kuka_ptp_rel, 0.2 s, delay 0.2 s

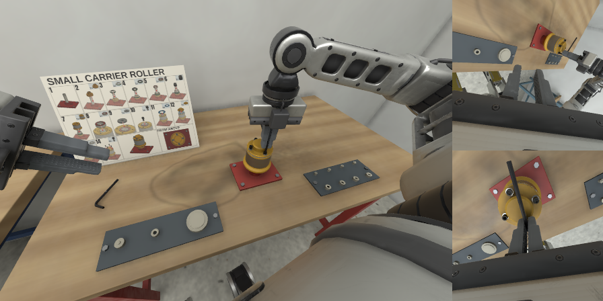R joints 94 71 -80 128 99 -100 84, 334 -269 155, 0 0 -100, -44 -90 0, 4. L joints 98 60 -80 123 122 -61 -118, 353 78 240, 1 -71 -71, 0 -71 71, 23. Torso joints 365. Base. Camera 113 -37 421, 64 -32 -70, -45 -89 0

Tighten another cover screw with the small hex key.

R: PTP_REL {A1 1.98, A2 0.47, A3 -2.50, A4 0.16, A5 0.10, A6 0.90, A7 10.36}
R: GRIP(5.6)
L: PTP_REL {A1 -0.15, A2 0.03, A3 -0.12, A4 0.08, A5 -0.16, A6 0.15, A7 -0.06}
SET_torso({t1 1.4})
